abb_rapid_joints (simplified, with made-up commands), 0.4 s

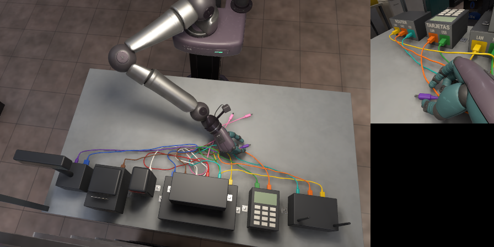R joints 44 96 54 110 -10 -12 -36, 464 232 828, -18 69 -70, 95 30 5, 13, tips 15 27 124, 15 67 125, 6 44 74, -10 40 66, -21 39 60. Torso joints 755. Base. Camera 872 137 1950, -38 -13 -91, -17 98 -7
MoveAbsJ [44.4,95.6,54.4,110.3,-9.8,-11.6,-36.2], v10, fine, tool0;
g_MoveTo 13.1;
Set_thumb [15.2,27.1,124.4];
Set_index [15.1,66.9,125.4];
Set_middle [5.9,43.6,74.2];
Set_ring [-9.9,40.4,65.9];
Set_little [-21.5,38.7,59.6];
Set_torso [755.3];
Set_base [0.0,0.0,0.0];

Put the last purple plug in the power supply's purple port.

MoveAbsJ [43.8,98.4,53.8,108.8,-11.2,-12.3,-36.8], v40, fine, tool0;
g_MoveTo 12.6;
Set_thumb [14.9,26.7,124.4];
Set_index [15.2,66.5,126.0];
Set_middle [5.7,43.8,74.5];
Set_ring [-10.0,40.5,65.9];
Set_little [-21.3,38.7,59.7];
